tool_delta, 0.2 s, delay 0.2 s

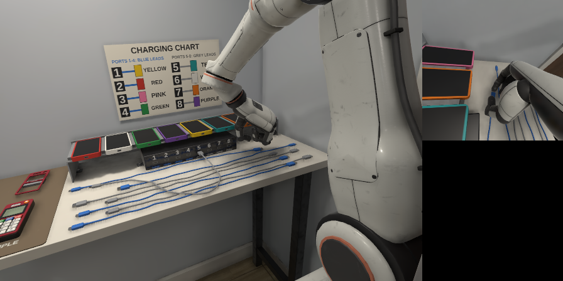R 131 312 781, -8 93 34, 100 9 0, 5, tips 24 47 155, 25 86 156, 9 61 105, -14 57 93, -30 55 84. Base. Camera 343, -2 36 93, 100 7 0

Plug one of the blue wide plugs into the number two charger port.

R484496497490501532499t500501500i500499500m500500500r500500500l500500500 B500500500
